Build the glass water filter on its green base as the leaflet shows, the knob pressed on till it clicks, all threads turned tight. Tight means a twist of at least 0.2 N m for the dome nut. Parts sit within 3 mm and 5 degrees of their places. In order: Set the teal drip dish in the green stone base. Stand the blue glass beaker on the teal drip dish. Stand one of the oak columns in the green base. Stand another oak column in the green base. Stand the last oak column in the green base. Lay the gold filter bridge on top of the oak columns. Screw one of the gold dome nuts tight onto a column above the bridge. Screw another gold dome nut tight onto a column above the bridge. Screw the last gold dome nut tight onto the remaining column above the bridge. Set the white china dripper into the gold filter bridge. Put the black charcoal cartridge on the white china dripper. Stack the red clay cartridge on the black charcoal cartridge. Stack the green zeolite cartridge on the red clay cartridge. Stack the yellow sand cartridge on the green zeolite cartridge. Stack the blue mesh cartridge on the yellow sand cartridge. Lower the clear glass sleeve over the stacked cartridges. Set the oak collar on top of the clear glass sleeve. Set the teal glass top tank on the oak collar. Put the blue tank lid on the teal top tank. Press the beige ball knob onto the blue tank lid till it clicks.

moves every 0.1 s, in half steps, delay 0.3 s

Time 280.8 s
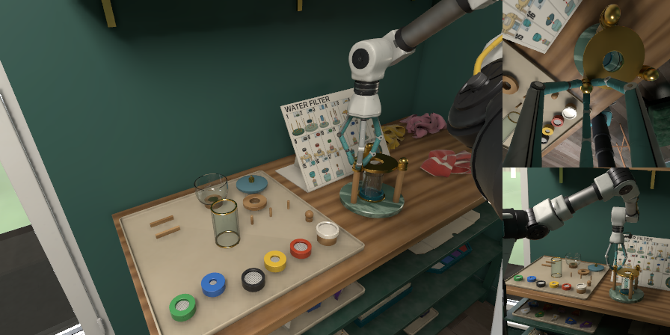C528 R569606448500600500563500422020t500485697i515508698m486509698e618483391

R501496498502634501500
R501496498500632500500i458477477m539476478
R500496497500632500500
R500496497500634500500e444476508
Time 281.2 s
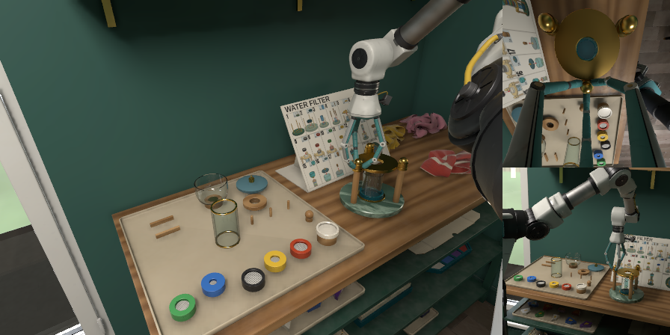C528 R569606448500600500487500401020t500485697i515509698m486509698e610476391

R500496497501634498500
R500496497500634500500
R500496497500632500500
R500496497500632500500
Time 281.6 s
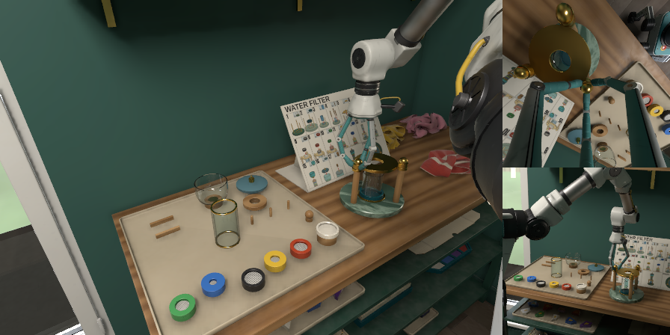C528 R569606448500600500419500441020t500485697i515508698m486509698e600469391

R501496496500632500500t500530488i457478476m540476477
R501496496500634500500e440490508
R501496496500634500500
R501496496500632500500
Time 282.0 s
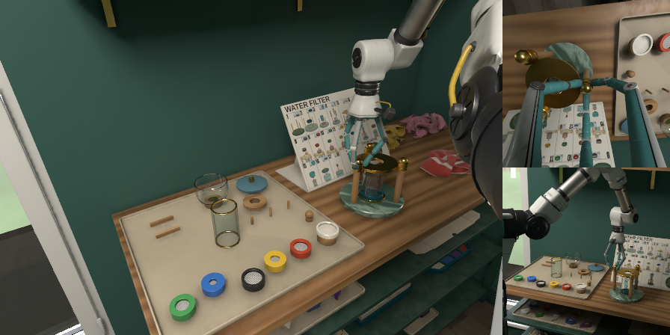C528 R569606448500600500402500518020t500484697i514508698m486508698e589464391

R500496497500630500500
R500496497500614500500
R500496497500592500500t500529488i459477477m540477477
R500496497500558500500
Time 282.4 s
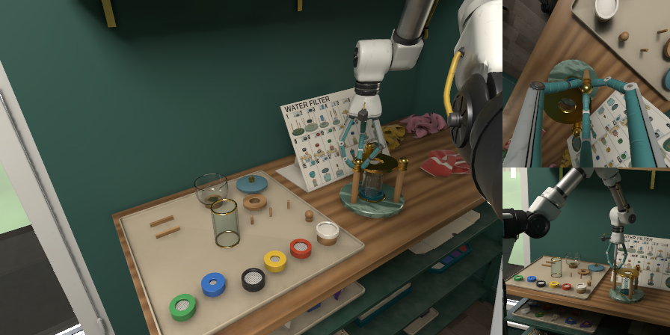C528 R569607448500600500446500584020t500485697i514509698m485508698e577461391

hold
Rm542478477
hold
hold
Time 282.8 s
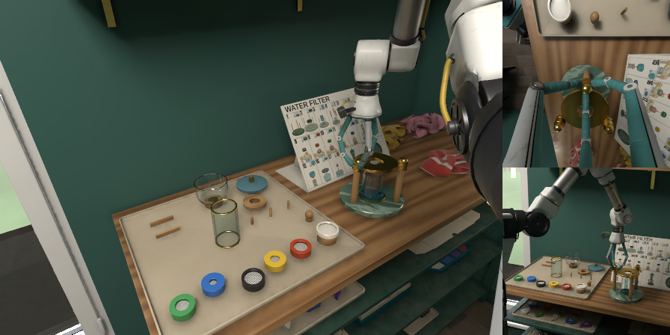C528 R569607448500600500502500600020t500484697i513509698m485508698e567460391

R501496496500502500500t500515495i478487491m522488491
R501496496500500500500t500499500i500500501m500499500
R501496496500478500500i501500500m499500500e521508508
R502496497500448500500t500499500i501501500m499501500
R502496497500414500500t500499500i502500500m500501500
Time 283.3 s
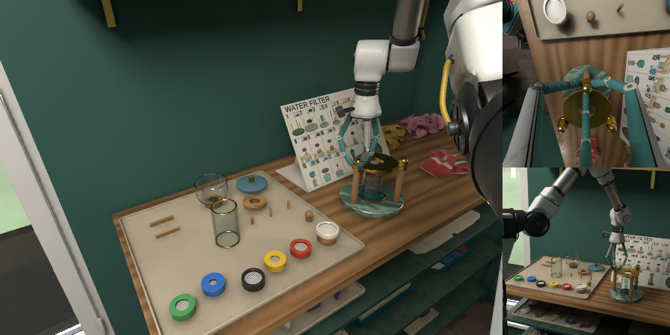C528 R569607448500600500506500600020t500484697i513509698m485508698e567460391

R504498498500390500500i501500500
R501498498500378500500i501500499
R501498498500374500500i500500499m501500499
R503496500500372500500
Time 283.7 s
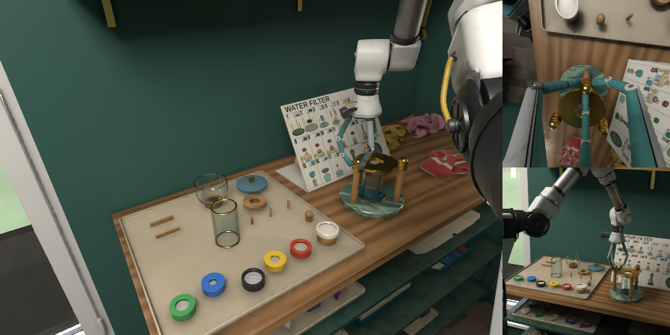C528 R569606447500600500480500598026t500482697i516511699m482509699e571460391

R501496498500372500500e576530509
R501498498500372500500
R500498500500372500500
R500498500500372500500
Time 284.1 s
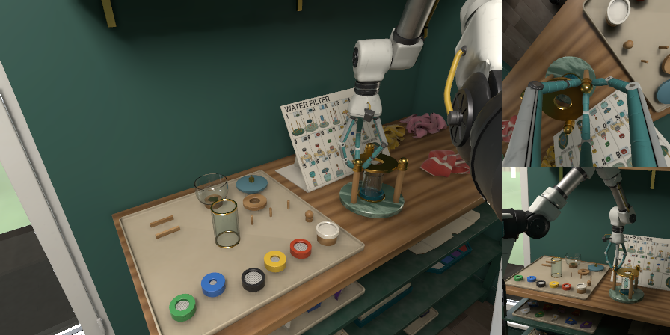C528 R569606448500600500418500557026t500481697i516511698m483509698e582462391

R500496500500372500500
R501498498500374500500
R501496498502374501500
R500498497500372500500i499499500
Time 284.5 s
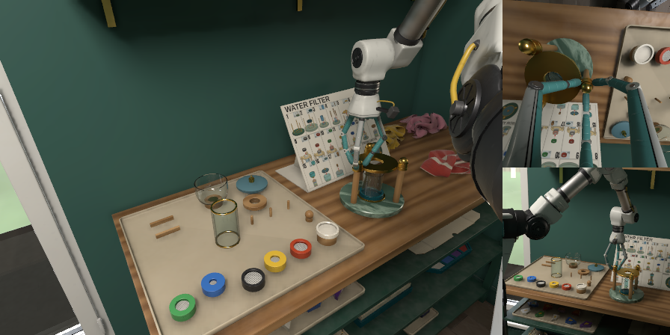C528 R569606448500600500402500483026t500481697i516511698m483509698e595466391

R498498499501372498500t500501499
R497498498501372498500
R497498498500372500500t500501500
R498496496500372500500
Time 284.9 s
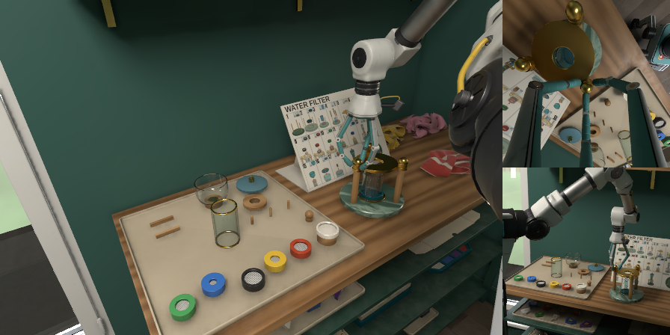C528 R569606448499600500442500419026t500481697i517511698m483509698e606472391

R500498497500372500500
R498498496502372501500i499498500
R498498496500372500500i498498500
R500498497500372500500i499499500
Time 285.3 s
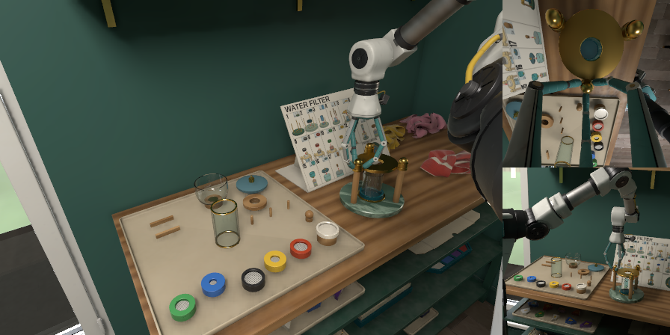C528 R569606448500600500516500401026t500482697i517511699m483509698e614479391

R500498497501374498500e531548505
R498498496500388500500i499499499
R498498496500410500500m500500501
R500498497500444500500
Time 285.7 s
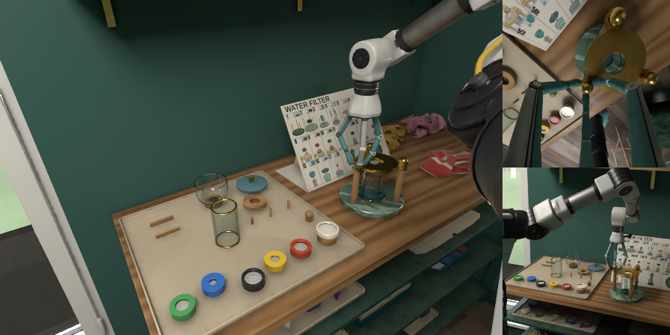C528 R569606448500600500581500441026t500482697i516511699m483509698e620485391

hold
hold
hold
Rm500500499
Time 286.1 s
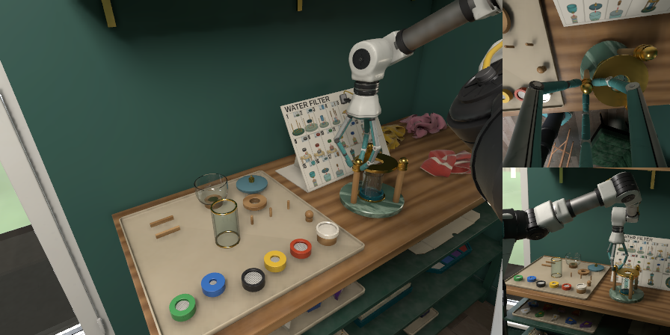C528 R568607448500600500600500495026t500482697i516511698m482509699e624491391

Rt500497502i501499501m502500500
R500496497t500499502i499498501m503499501
R500496497500502500500t500501502
Rt500503501i497498501m499501501
R500498497500504500500t500501500i499500500m501500499
R500498497500506500500t500507497i490494496m512494496
R500498497500510500500t500513494i482489492m520489492
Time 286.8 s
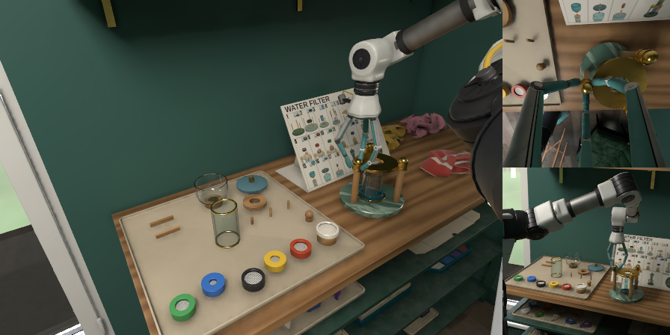C528 R569606448500600500600500498026t500481699i516510699m483509700e624491391

R500498497500526500500t500512496i483491494m518490494
R498498499500546500500t500513496i481490493m519489493
R498496499500576500500m518488493
R498498499500600500500
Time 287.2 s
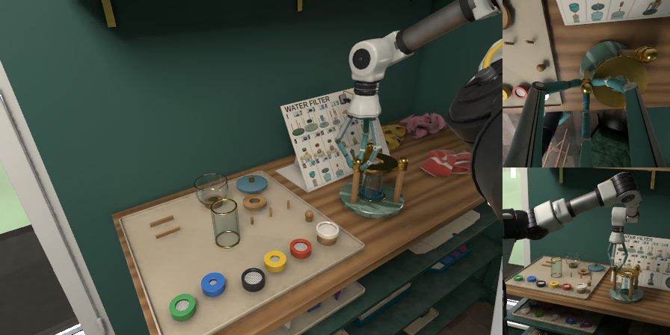C528 R569607448500600500600500495022t500484698i515508699m485509699e624491391

R498498499502616501500t500512496
R498498499500622500500e472476507
R498498499500624500500
R500498500500624500500
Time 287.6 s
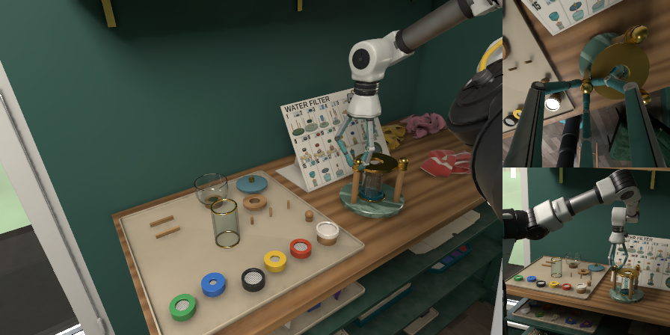C528 R569607448500600500590500456021t500484698i515508699m485509699e621487391

R500498500500624500500
R501498498500624500500t500513496i479490492m519487492
R501498498500624500500t500512496i480491492m518487492
R501498498500624500500e457474508
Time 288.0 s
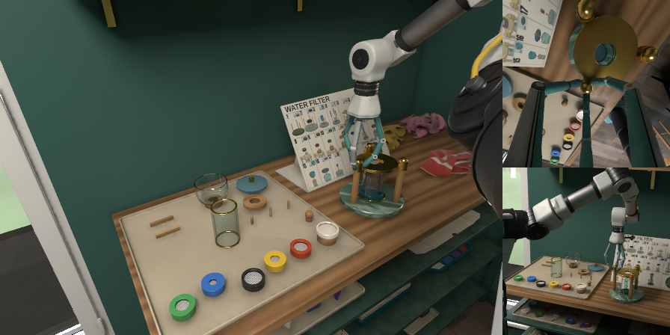C528 R569607448500600500536500407021t500484698i516508699m486509699e616481391

R500498497500624500500
R500498497500620500500
R500498497500596500500
R501498498500570500500
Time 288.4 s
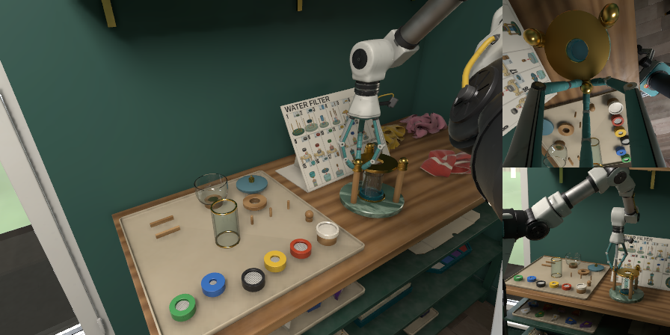C528 R569607448500600500463500407021t500484698i515508699m485509699e608474391

R501498498500556500500
R501498498500554500500
R500498497500554500500t500514495i477491491m520486491
R500498497500554500500t500517495i474490490m522484490e481498509
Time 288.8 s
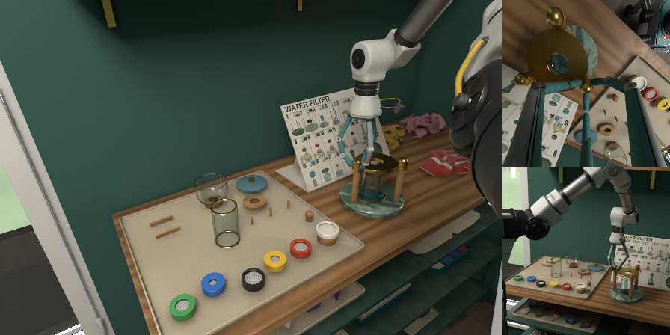C528 R569607448500600500416500446021t500484698i516508699m486508699e600469391

R500498497500554500500t500519493i471489488m524482488
R501498498500556500500
R500498497500556500500
R501496496500554500500i470490488m523481489
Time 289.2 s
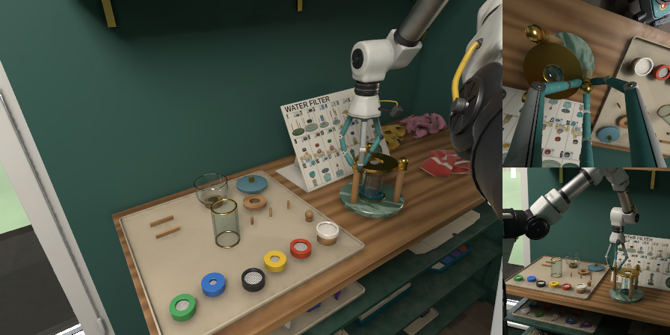C528 R569607448500600500403500476021t500484698i516507699m486509699e596467391

R501496496500544500500i469492488m522480489
R501498496500532500500
R501498496500522500500t501518494i469493488m521478489
R501496496500520500500
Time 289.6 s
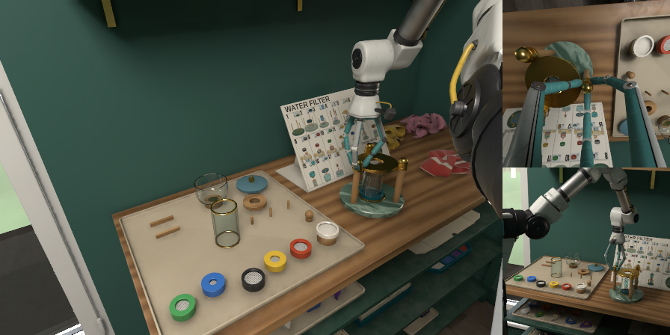C528 R569607448500600500400500509021t500484698i517506699m487510698e591465391

R501496496500520500500
R500498497500496500500t501518494i468494488m521477489
hold
hold
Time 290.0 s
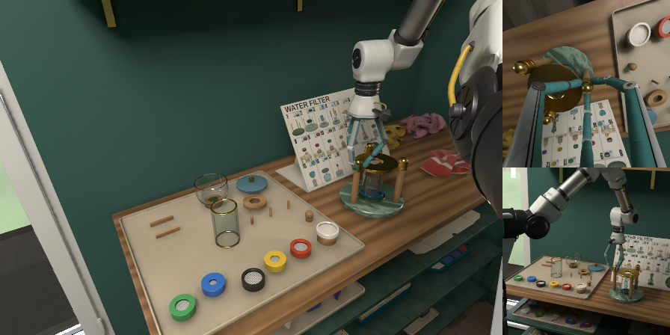C528 R569607448500600500403500525021t500484698i517506699m487510698e589464391

Rt501518494i468494488m521477488
hold
R501498498500492500500t501511497i481495494m514486494
R501498498500470500500t500502499i497499499m502498499
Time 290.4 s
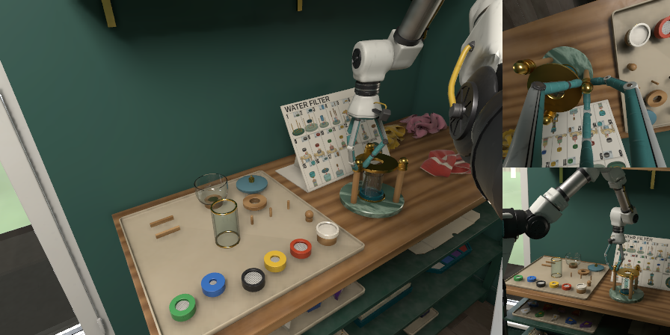C528 R569607448500600500403500523021t500484698i516507699m486509699e589464391

R501498498500454500500t500499500i501500500m500501500
R501498498502454501500t500499500i501501500m499501500
R500498497502466501500t500498500i501500500m499501500
Rt500498500i502500500m498501500
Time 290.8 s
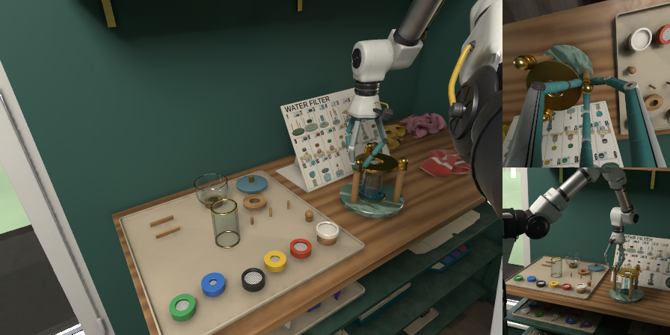C528 R569607448500600499401500513023t500483698i517508699m485509699e590465391

Rt500497500i503501500m497502500
Rt500498500
Rt500498500i501502500m498501500
hold
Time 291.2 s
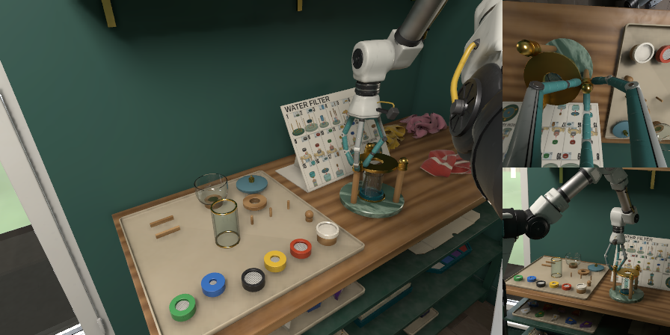C528 R569607448499600500400499494027t500481698i519509699m484511699e593466391

Rt500498501m498500500
R501496498t500498501i500501500
R501476498t500498501
R502452497t500497500i502502500m498501500
R496434489500496500500t500492500i507504500m493504500
R490430480500494500500t500487500i511507500m489506500
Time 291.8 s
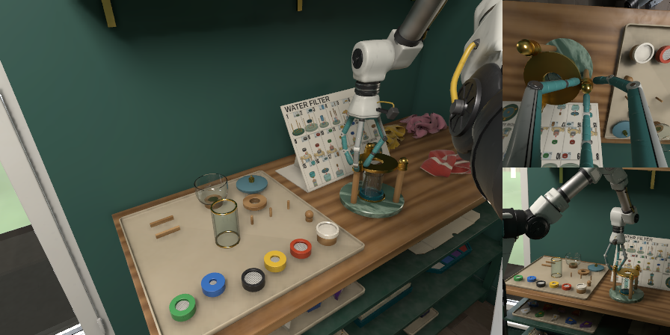C528 R569607448499600500400499494033t500478699i521511699m480512699e594466391

R471458461500490500500t500485500i513508500m487508500
R457494441500486500500
R443528423500484500500
R434546411500482500500e471504516
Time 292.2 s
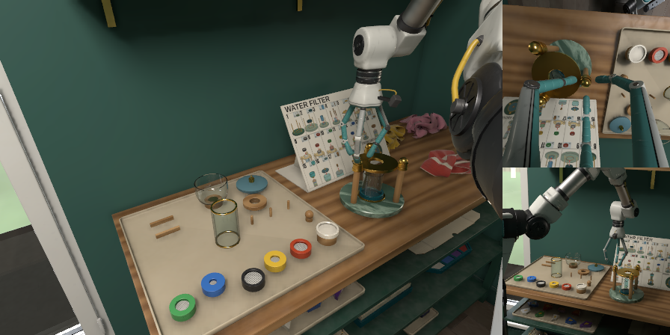C528 R568598447500600500400500492049t500469699i527515699m474515699e594461386

R429554405500480500500e461508523
R428556402500480500500e451512529
R430560403500480500500
R433562408500480500500
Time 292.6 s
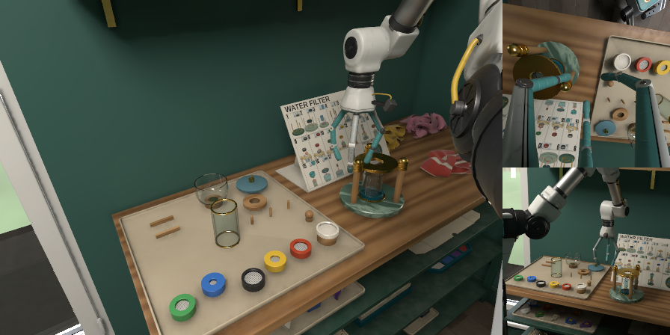C528 R559600435500600500401500483069t500459699i535520699m465521699e589457384

R446570425500482500500
R460576446500484500500
R478570469499488502500
R492554484499492502500
